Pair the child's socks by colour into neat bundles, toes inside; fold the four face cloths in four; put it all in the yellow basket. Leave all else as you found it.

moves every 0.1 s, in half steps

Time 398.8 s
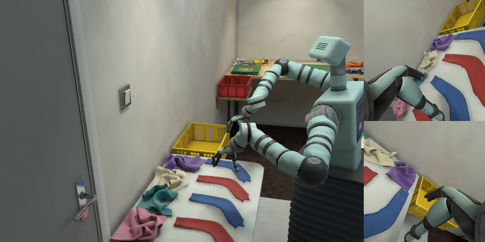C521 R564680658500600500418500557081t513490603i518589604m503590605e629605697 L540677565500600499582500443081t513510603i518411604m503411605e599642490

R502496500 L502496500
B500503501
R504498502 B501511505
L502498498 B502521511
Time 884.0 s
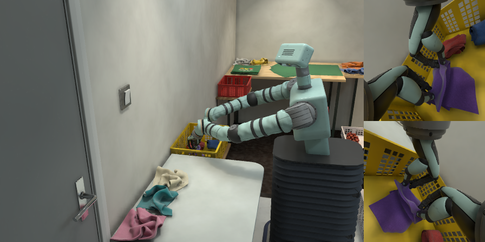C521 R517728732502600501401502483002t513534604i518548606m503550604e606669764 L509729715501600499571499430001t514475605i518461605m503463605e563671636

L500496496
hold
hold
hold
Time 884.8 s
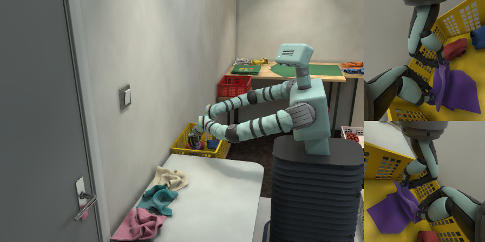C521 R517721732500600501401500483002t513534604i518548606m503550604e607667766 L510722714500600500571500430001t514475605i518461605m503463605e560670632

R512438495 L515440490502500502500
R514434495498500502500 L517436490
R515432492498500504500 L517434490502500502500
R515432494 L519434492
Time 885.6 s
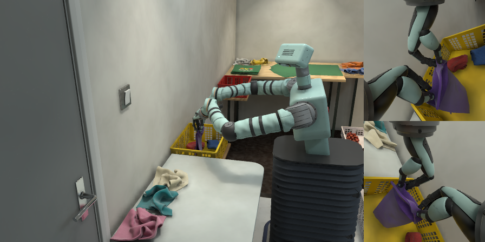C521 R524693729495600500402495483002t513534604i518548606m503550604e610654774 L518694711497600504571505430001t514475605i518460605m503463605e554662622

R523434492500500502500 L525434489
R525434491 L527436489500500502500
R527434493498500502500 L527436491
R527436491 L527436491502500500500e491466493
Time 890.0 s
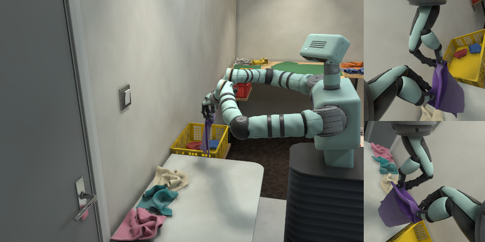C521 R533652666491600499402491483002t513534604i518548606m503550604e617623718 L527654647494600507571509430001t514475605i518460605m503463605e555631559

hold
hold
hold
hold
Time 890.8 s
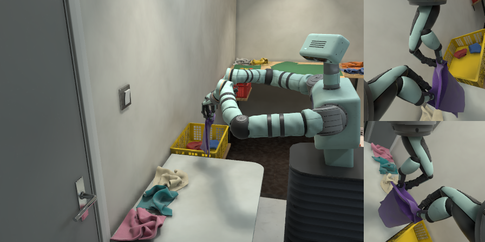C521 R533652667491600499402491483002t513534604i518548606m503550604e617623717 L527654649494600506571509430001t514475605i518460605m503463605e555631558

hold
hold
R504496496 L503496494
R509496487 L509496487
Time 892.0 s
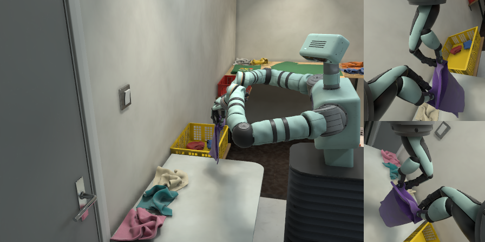C521 R544653649492600499402492483002t513534604i518548606m503550604e614621714 L538655631494600506571509431001t514475605i518460605m503463605e554632541

R531502454500500498500 L533502454498500498500
R533502452 L533502454
R533504454 L531504454
R533504454 L531504454498500498500
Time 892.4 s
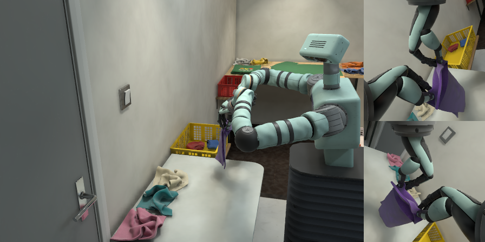C521 R551654639492600499402492483002t513534604i518548606m503550604e610620711 L545656621494600506572508431001t514475605i518460605m503463605e556632531

R533504454500500498500 L533504454498500496500
R537506452 L537508452
R541510447502500496500 L541510447
R543512447 L543512447496500498500
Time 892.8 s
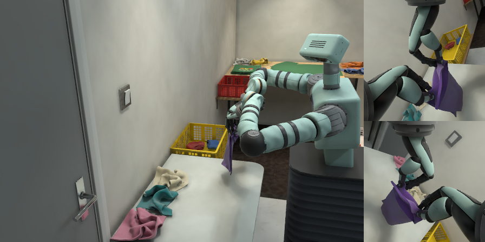C521 R559657628494600499402494483002t513534604i518548606m503550604e605618705 L553659609495600505572507431001t514475605i518461605m503463605e558631521

R541514449500500498500 L541516449496500496500
R536518458500500498500 L534518458
R527520469 L525518467498502496500
R510522485500500498500 L510522483
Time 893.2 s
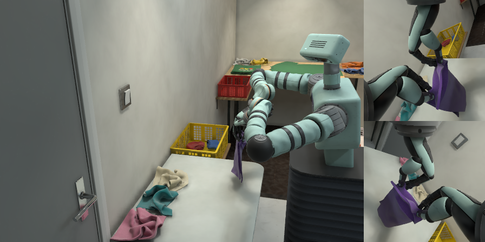C521 R565662619495600499402495483002t513534604i518548606m503550604e600618698 L560664601497600503571504430001t514475605i518461605m503463605e562631511

R492526499 L492526499498500498500
R473530509500500498500 L471530511
R458534517 L459534514e503540510
R458536517 L459536514
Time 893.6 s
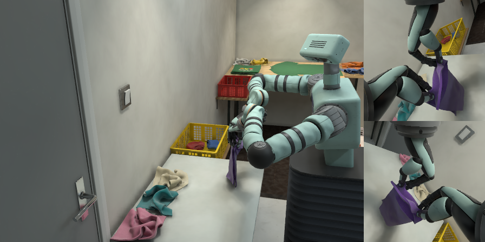C521 R558670621497600499401497484002t513534604i518548606m503550604e600625698 L553671603498600502572503430001t514475605i518461605m503463605e563638512

R461534514500500500500 L461534514
R463534514 L463534512498500500500
R463536514500500500500 L465536512
R463538514 L465538514
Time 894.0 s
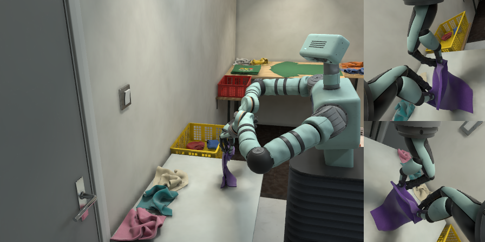C521 R550678623498600499401498483002t513534604i518548606m503550604e600632698 L544680605499600501571502430001t514475605i518461605m503463605e564644514

R463536514500500500500 L463538514500500500500
R465536514 L463536512
R465538514500500500500 L465536512500500500500
R463538514502500500500 L465536512
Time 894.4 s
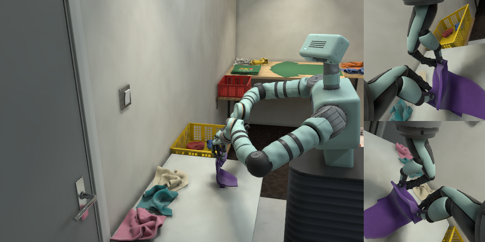C521 R541687626499600500401499483002t513534604i518548606m503550604e601638696 L536689608500600501571501430001t514475605i518461605m503463605e564649517

R463536514 L465536512498500500500
R463536514500500500500 L465536514
R463536514500500498500 L463536514
R463536514 L463536512500500500500
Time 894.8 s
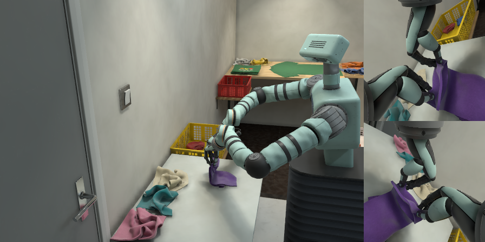C521 R533696629501600500401501483002t513534604i518548606m503550604e600642693 L527698611501600500571499430001t514475605i518461605m503463605e564653522

R463536514500500500500 L463534512
R463536514 L463534512498500500500
R463534514500500500500 L465534514
R463534516 L465534514
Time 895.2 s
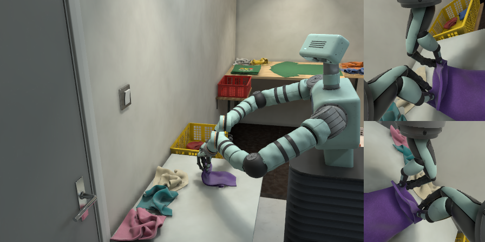C521 R524704631502600500401502483002t513534604i518548606m503550604e599646688 L519706613502600499571498430001t514475605i518461605m503463605e563657528

R463536516500500500500 L463532512498500500500
R463536514 L463532512
R463534514502500500500 L463530514500498500500
R467530514 L465526514500498500500
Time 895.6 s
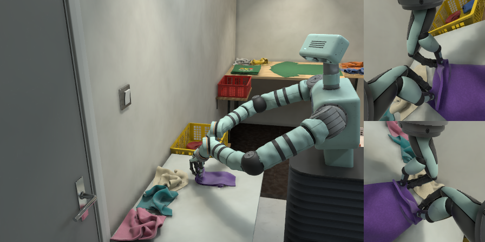C521 R516713634504600501402504483002t513534604i518548606m503550604e597650680 L510714616503600498572496430001t514475605i518461605m503463605e563659536

R469526511 L469524511
R475520511 L477518508
R483514508 L483510506
R492506505
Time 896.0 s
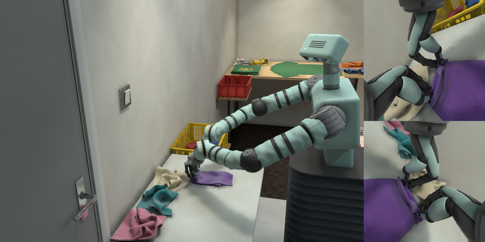C521 R511718635504600501402504483002t513534604i518548606m503550604e596651672 L505718617503600498572496430001t514475605i518461605m503463605e563659543

R500498504500500500500 L500498502
hold
hold
R500496500t502520491
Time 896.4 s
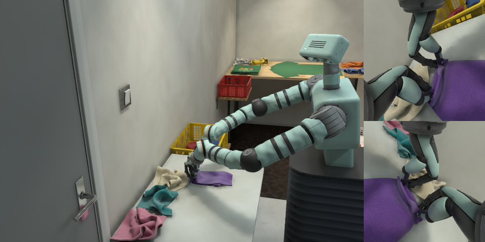C521 R510718636504600501402504483002t513534604i518548606m503550604e595652671 L505718617502600498572497431001t514475605i518461605m503463605e563659544

Rt501512495i499492496m500498499
R500494500t500497499i500504499m500506500
R498494500t500486500i500512500m500510501
Rt500484500i500513500m500510501
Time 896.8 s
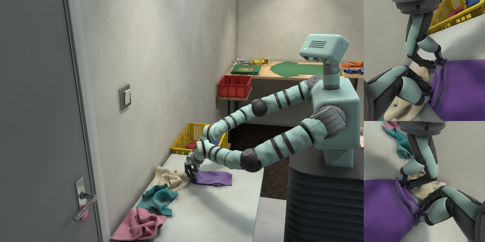C521 R509717635504600501402504483017t513527604i518555605m503557605e595651670 L505718617502600498572497431001t514475605i518461605m503463605e563659544

Rt499484500
Rt499489500i500504500
Rt500493500
Rt500501500i500499500
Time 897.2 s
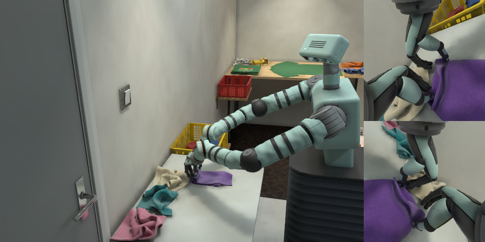C521 R509717635504600501402504483035t512514604i518561605m503561605e595651669 L505718617502600498572497430001t514475605i518461605m503463605e563659544

Rt500504500
hold
hold
R504494502
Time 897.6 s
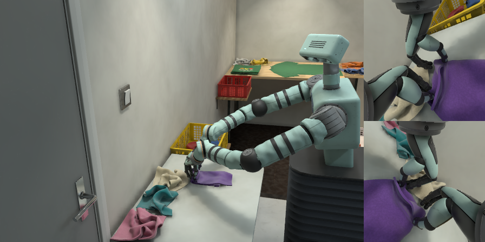C521 R509717635504600501402504483031t513518604i518560605m503561605e595651670 L505718617502600498572497430001t514475605i518461605m503463605e563659544

hold
R504496502m500499500
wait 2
R509480505
R513464511
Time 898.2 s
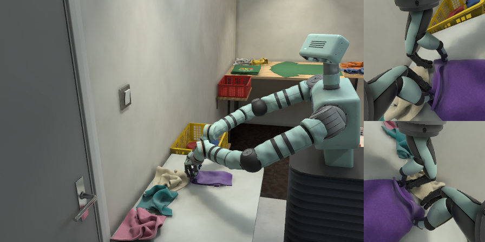C521 R510716636504600501402504483030t513518604i518560605m503560605e595651672 L505718617502600498572497430001t514475605i518461605m503463605e563659544

R517456512
R523452510
R532458501498502502500e507480546
R544468493498502504500e511486543
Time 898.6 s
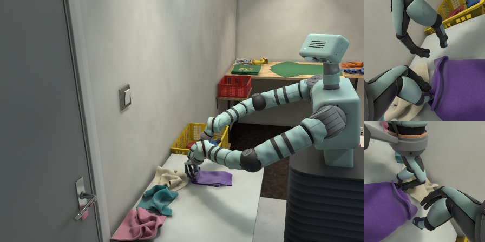C521 R514707638502600501401502484030t513518604i518560605m503560605e597647682 L505718617502600498572497430001t514475605i518461605m503463605e563659544

R557476486498502504500
R570480478498502504500
R578486476498502504500
R578488476498502502500
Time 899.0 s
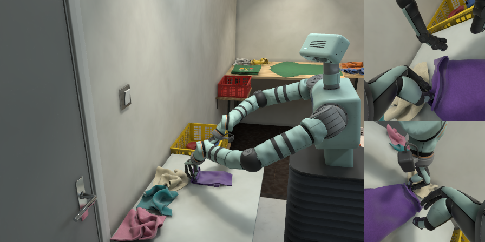C521 R528703633498600500401498485030t513518604i518560605m503560605e602647692 L505718617502600498572497430001t514475605i518461605m503463605e563659544

R576494476498504502500
R570498477500508502500 L502498500
R565502471500510500500e504512500
R560504463500510498500
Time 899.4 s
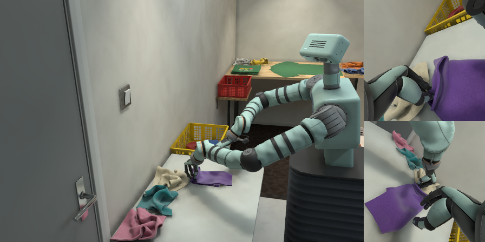C521 R544702628496600499401496491030t513518604i518560605m503560605e605650696 L505718618502600498572497430001t514475605i518461605m503463605e563659544

R556510458500512498500
R553514454502512498500
R547514453502510498500
R542514455500510498500
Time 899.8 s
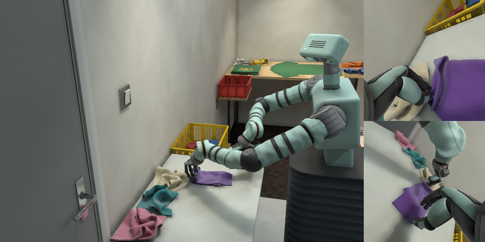C521 R555706618497600500400497499030t513518604i518560605m503560605e604656689 L505718617502600498572497430001t514475605i518461605m503463605e563659544

R532514462500508498500
R523510473500506500500
R513504487
R506500495
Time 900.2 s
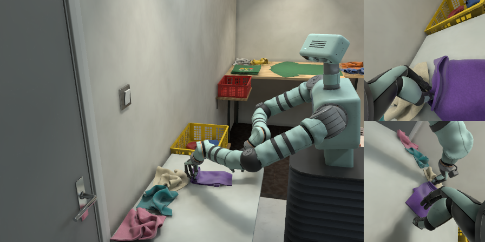C521 R560708612497600500400497504030t513518604i518560605m503560605e604661684 L505718617502600498572497430001t514475605i518461605m503463605e563659544

hold
hold
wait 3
R500498502
hold
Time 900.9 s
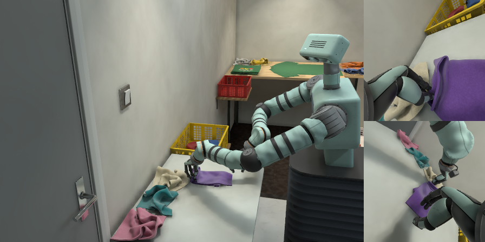C521 R560709612497600500400497504030t513518604i518560605m503560605e604661683 L505718617502600498572497430001t514475605i518461605m503463605e563659544

hold
hold
R500496500500494500500
R498498500500486500500
R498498500500478500500e496480517
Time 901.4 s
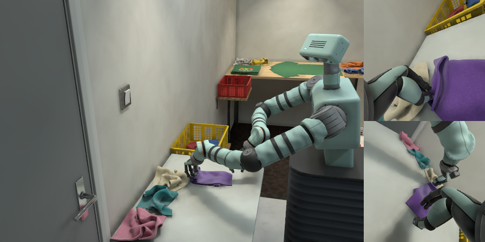C521 R559709612497600500400497499030t513518604i518560605m503560605e604660685 L505718617502600498572497430001t514475605i518461605m503463605e563659544

R496498502500474500500
R494500503500470500500
R494502503500468500500
R494502503498466500500
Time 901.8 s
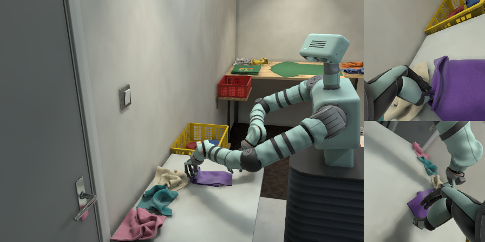C521 R558709612497600500403497476030t513518604i518560605m503560605e604656689 L505718617502600498572497430001t514475605i518461605m503463605e563659544

R494502501498466500500
R494502501500466500500
R494504501500466500500
R494504501500466498500
